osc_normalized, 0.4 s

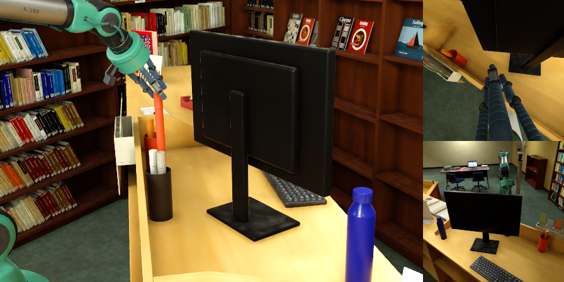R 593 -65 382, 66 1 -75, 39 -86 33, 29. Camera -573 -1125 723, 76 57 -30, 59 -80 -3

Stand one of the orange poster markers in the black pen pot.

[0.005, 0.000, -0.280, -0.006, 0.010, 0.000, 0.70]
